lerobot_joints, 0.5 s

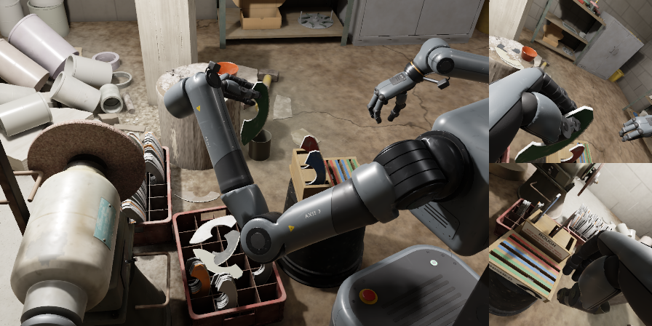R joints 26 70 -29 129 84 -61 -15, 481 -154 529, 1 0 -100, 38 92 1, 21, tips 17 28 124, 25 65 125, 6 66 125, -13 40 66. L joints 21 43 14 101 102 -85 36, 559 246 678, -29 -89 -36, -96 26 12, 0, tips 17 -39 123, 24 -53 125, 6 -55 124, -13 -48 121. Torso joints 233. Base. Camera -305 760 1302, 66 -38 -65, -48 -88 2
{"right_j1.pos": 25.7, "right_j2.pos": 70.4, "right_j3.pos": -29.2, "right_j4.pos": 129.1, "right_j5.pos": 83.7, "right_j6.pos": -61.0, "right_j7.pos": -15.1, "right_grip.pos": 22, "right_thumb_x.pos": 17.0, "right_thumb_y.pos": 28.3, "right_thumb_z.pos": 123.8, "right_index_x.pos": 25.2, "right_index_y.pos": 65.4, "right_index_z.pos": 124.7, "right_middle_x.pos": 5.6, "right_middle_y.pos": 65.7, "right_middle_z.pos": 124.5, "right_ring_x.pos": -13.1, "right_ring_y.pos": 40.0, "right_ring_z.pos": 66.5, "left_j1.pos": 21.0, "left_j2.pos": 42.6, "left_j3.pos": 14.2, "left_j4.pos": 100.7, "left_j5.pos": 101.8, "left_j6.pos": -84.7, "left_j7.pos": 36.3, "left_grip.pos": 0, "left_thumb_x.pos": 16.7, "left_thumb_y.pos": -38.6, "left_thumb_z.pos": 122.6, "left_index_x.pos": 24.0, "left_index_y.pos": -52.8, "left_index_z.pos": 125.1, "left_middle_x.pos": 5.6, "left_middle_y.pos": -54.9, "left_middle_z.pos": 124.0, "left_ring_x.pos": -12.7, "left_ring_y.pos": -48.4, "left_ring_z.pos": 120.9, "t1.pos": 233.3, "forward.pos": 0.0, "left.pos": 0.0, "turn_left.pos": 0.0}

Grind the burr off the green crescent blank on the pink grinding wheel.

{"right_j1.pos": 25.6, "right_j2.pos": 70.4, "right_j3.pos": -29.2, "right_j4.pos": 129.1, "right_j5.pos": 83.6, "right_j6.pos": -61.0, "right_j7.pos": -15.1, "right_grip.pos": 22, "right_thumb_x.pos": 16.4, "right_thumb_y.pos": 28.1, "right_thumb_z.pos": 123.4, "right_index_x.pos": 25.4, "right_index_y.pos": 65.9, "right_index_z.pos": 124.2, "right_middle_x.pos": 5.6, "right_middle_y.pos": 66.2, "right_middle_z.pos": 124.1, "right_ring_x.pos": -13.3, "right_ring_y.pos": 40.4, "right_ring_z.pos": 66.0, "left_j1.pos": 20.6, "left_j2.pos": 48.6, "left_j3.pos": 8.2, "left_j4.pos": 102.7, "left_j5.pos": 86.5, "left_j6.pos": -80.8, "left_j7.pos": 30.9, "left_grip.pos": 0, "left_thumb_x.pos": 24.0, "left_thumb_y.pos": -70.8, "left_thumb_z.pos": 106.5, "left_index_x.pos": 22.0, "left_index_y.pos": -30.3, "left_index_z.pos": 114.0, "left_middle_x.pos": 5.6, "left_middle_y.pos": -44.8, "left_middle_z.pos": 119.1, "left_ring_x.pos": -12.5, "left_ring_y.pos": -48.0, "left_ring_z.pos": 120.7, "t1.pos": 233.3, "forward.pos": 0.0, "left.pos": 0.0, "turn_left.pos": 0.0}
